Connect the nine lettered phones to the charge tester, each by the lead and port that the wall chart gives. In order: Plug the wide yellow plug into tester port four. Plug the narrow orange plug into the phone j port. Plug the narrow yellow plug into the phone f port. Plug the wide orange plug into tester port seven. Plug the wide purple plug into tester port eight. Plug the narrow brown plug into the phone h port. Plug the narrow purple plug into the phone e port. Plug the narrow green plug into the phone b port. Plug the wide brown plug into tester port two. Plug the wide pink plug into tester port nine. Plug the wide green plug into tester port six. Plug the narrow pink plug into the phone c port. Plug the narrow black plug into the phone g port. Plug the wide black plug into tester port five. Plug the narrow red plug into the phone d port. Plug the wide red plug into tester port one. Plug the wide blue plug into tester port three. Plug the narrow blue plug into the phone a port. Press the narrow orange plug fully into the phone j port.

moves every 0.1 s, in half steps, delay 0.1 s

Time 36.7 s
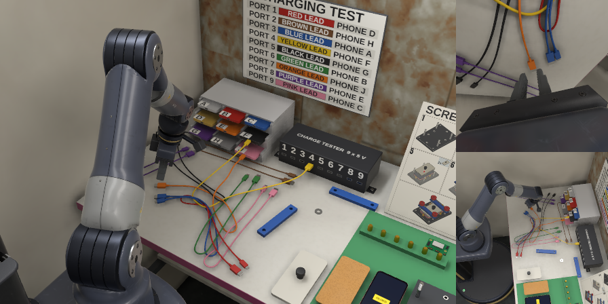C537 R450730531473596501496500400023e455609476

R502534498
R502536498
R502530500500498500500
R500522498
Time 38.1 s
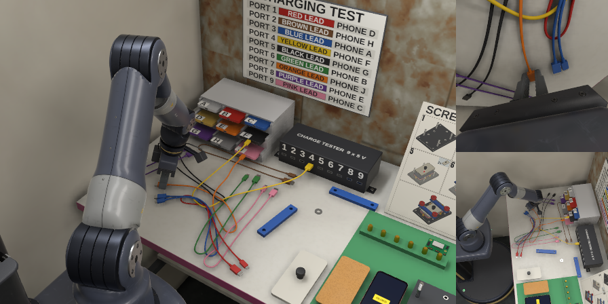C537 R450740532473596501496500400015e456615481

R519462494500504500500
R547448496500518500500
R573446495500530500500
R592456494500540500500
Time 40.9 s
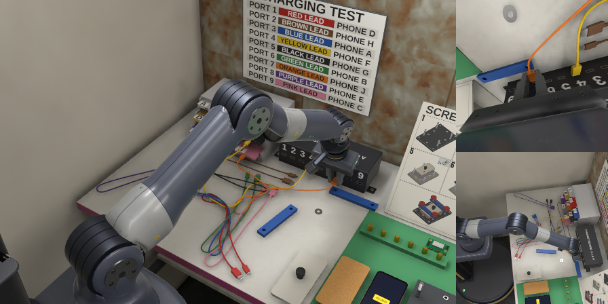C537 R569733526515596523417499555015e505633466

hold
hold
hold
R498498498
hold
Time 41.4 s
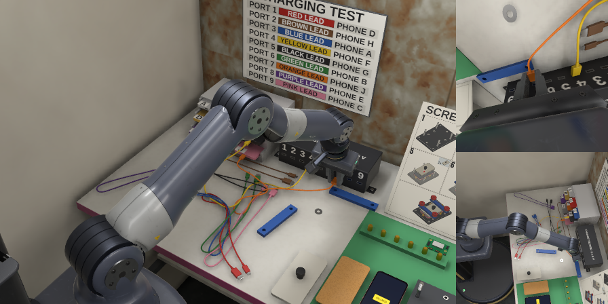C537 R569733526514596523417499555015e505632466

R498498500
R498498500
hold
hold
R502496500
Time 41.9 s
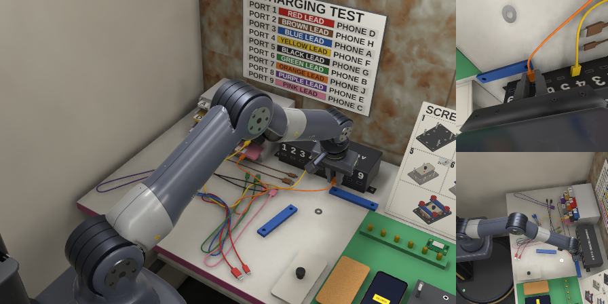C537 R569733526514596523417499555015e505632466

R503496504
R503498506498500500500
R505498507
R505498509
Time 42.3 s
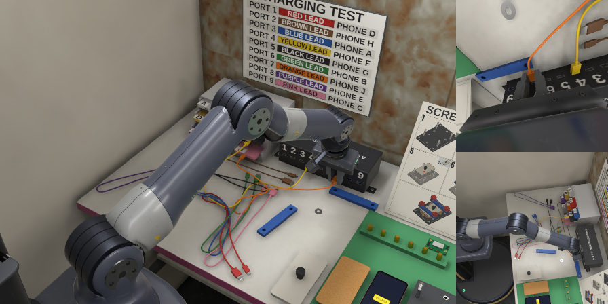C537 R570733527514596522416500555015e505634467

R507498509
R507498511
R508498513
R510498515
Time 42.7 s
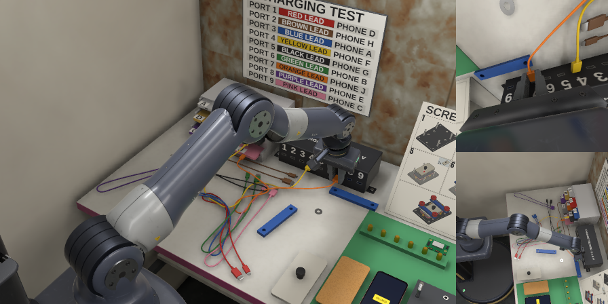C537 R571733528514597521417500555015e506636468

R510498517
hold
R505498509
R503498504
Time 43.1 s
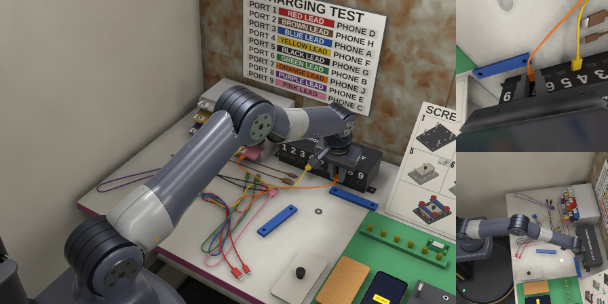C537 R571733529514597521417500555015e506637468

R500498500
R498498498
hold
R498498498
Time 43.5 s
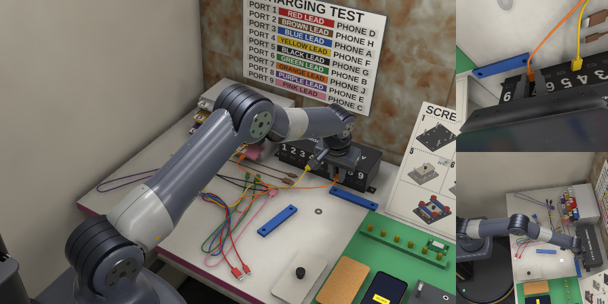C537 R571733529515596522417500555015e506636468

hold
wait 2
R498498498500500500510
R498498498500500500504
R496492497
